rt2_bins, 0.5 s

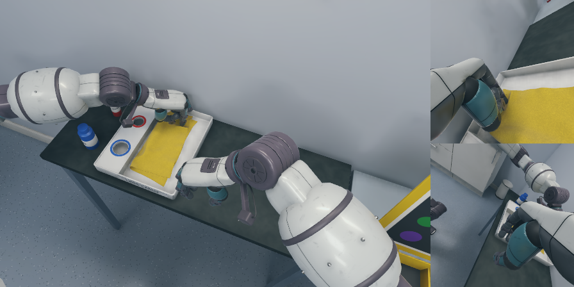R 555 -120 133, 1 0 -100, -6 100 0, 37, tips 21 29 153, 30 87 154, 6 87 154. L 800 83 24, 20 -15 -97, -65 72 -25, 0, tips 30 -54 100, 26 -59 153, 8 -55 93. Base. Camera 314 -240 777, 51 20 -84, 43 -90 4

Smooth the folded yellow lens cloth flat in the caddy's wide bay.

0 128 128 128 128 128 128 176 128 128 128 128 128 128 128 128 128 121 117 127 128 128 128 255 128 128 128 128 128 128 128 128 128 128 128 128
